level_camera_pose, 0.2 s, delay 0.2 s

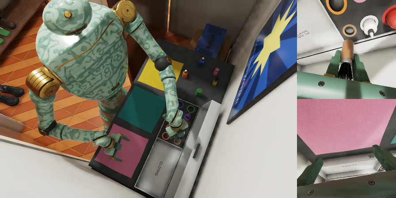R -199 1207 161, 45 88 -16, 33 1 94, 110. L 120 1169 217, 18 92 -35, 88 0 47, 25. Base. Camera 1299, -4 93 36, 100 5 0
R450802290545588484533501594110 L530792304518592465588500547025 B500500500

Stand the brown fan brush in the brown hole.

L530803304518591464588501547021
